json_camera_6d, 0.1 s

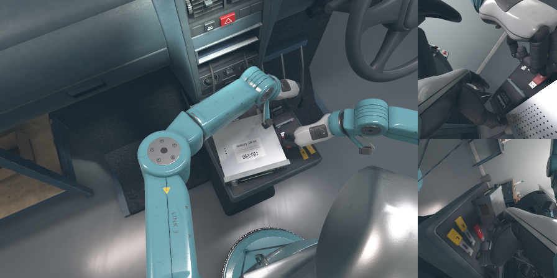R 252 -10 820, -13 -5 99, -94 31 -10, 14, tips 17 26 106, 17 68 108, 6 44 74. L 208 -113 837, -2 19 98, -91 40 -9, 73, tips 15 -3 125, 21 -90 126, 4 -91 126. Base. Camera 804, -7 -37 -93
{"right": {"position": [0.252, -0.010, 0.820], "rotation": [0.306, 0.948, 0.082, -0.944, 0.314, -0.105], "gripper": 0.014, "thumb": [0.017, 0.026, 0.106], "index": [0.017, 0.068, 0.108], "middle": [0.006, 0.044, 0.074]}, "left": {"position": [0.208, -0.113, 0.837], "rotation": [0.406, 0.898, -0.169, -0.914, 0.396, -0.092], "gripper": 0.073, "thumb": [0.015, -0.003, 0.125], "index": [0.021, -0.090, 0.126], "middle": [0.004, -0.091, 0.126]}, "base": [0.000, 0.000, 0.000]}

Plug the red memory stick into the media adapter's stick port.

{"right": {"position": [0.253, -0.005, 0.832], "rotation": [0.305, 0.949, 0.083, -0.944, 0.313, -0.105], "gripper": 0.015, "thumb": [0.017, 0.026, 0.106], "index": [0.017, 0.068, 0.108], "middle": [0.006, 0.044, 0.074]}, "left": {"position": [0.208, -0.111, 0.842], "rotation": [0.407, 0.898, -0.167, -0.913, 0.396, -0.092], "gripper": 0.075, "thumb": [0.015, -0.002, 0.125], "index": [0.021, -0.091, 0.125], "middle": [0.004, -0.092, 0.126]}, "base": [0.000, 0.000, 0.000]}
